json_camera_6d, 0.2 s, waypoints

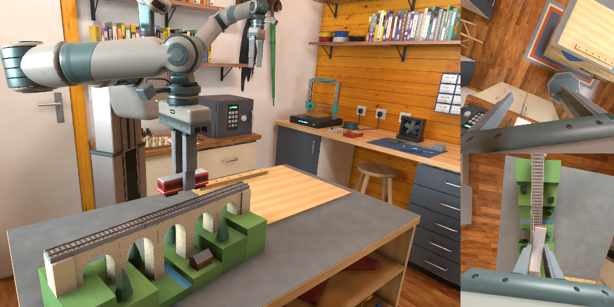R -98 59 681, -3 95 30, -62 -25 74, 27. L 121 -431 1553, -4 96 29, -35 26 -90, 128. Base. Camera 470, 4 -96 -29
{"right": {"position": [-0.098, 0.059, 0.681], "rotation": [-0.785, 0.162, -0.597, -0.618, -0.254, 0.744], "gripper": 0.027}, "left": {"position": [0.121, -0.431, 1.553], "rotation": [0.936, 0.136, -0.324, -0.349, 0.258, -0.901], "gripper": 0.128}, "base": [0.000, 0.000, 0.000]}

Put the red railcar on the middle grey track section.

{"right": {"position": [-0.122, 0.075, 0.655], "rotation": [-0.722, 0.173, -0.670, -0.691, -0.234, 0.684], "gripper": 0.000}, "left": {"position": [0.122, -0.431, 1.553], "rotation": [0.936, 0.136, -0.324, -0.349, 0.257, -0.901], "gripper": 0.128}, "base": [0.000, 0.000, 0.000]}
